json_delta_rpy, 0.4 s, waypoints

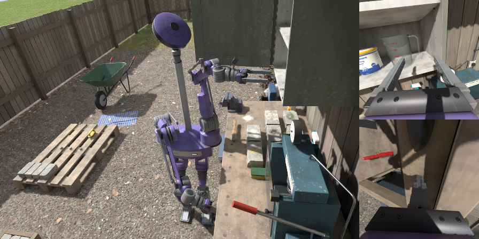R 541 320 53, 13 89 -43, 6 43 90, 0. L 276 524 796, 21 98 0, 98 -21 -6, 80. Camera 1463 419 1304, -81 -25 -52, -22 97 -13

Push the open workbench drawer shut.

{"right": {"position": {"x": -1.2, "y": -25.6, "z": 10.7}, "rotation": {"roll": 0.2, "pitch": 0.0, "yaw": -0.4}}, "left": {"position": {"x": 0.4, "y": 2.3, "z": -1.0}, "rotation": {"roll": -0.1, "pitch": 0.0, "yaw": 0.0}}}
